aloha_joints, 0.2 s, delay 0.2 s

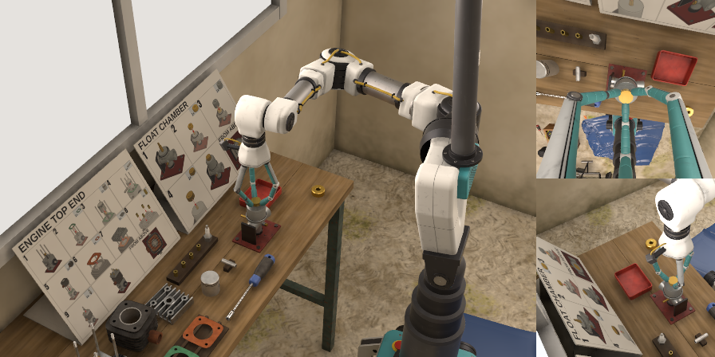R joints 94 24 -80 114 92 -100 -153, 522 14 129, -1 0 -100, -46 -89 0, 22, tips 0 -17 199, 16 9 199, -15 8 199. Torso joints 264. Camera -106 1427 1544, 29 -70 -65, -93 -38 -1
[1.648, 0.428, -1.392, 1.988, 1.609, -1.738, -2.670, 0.12, 0.000, -0.017, 0.199, 0.016, 0.009, 0.199, -0.015, 0.008, 0.199, 0.264]

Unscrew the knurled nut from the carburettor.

[1.641, 0.432, -1.387, 1.997, 1.598, -1.739, -2.896, 0.04, 0.000, -0.007, 0.196, 0.003, 0.000, 0.194, -0.002, 0.002, 0.194, 0.264]
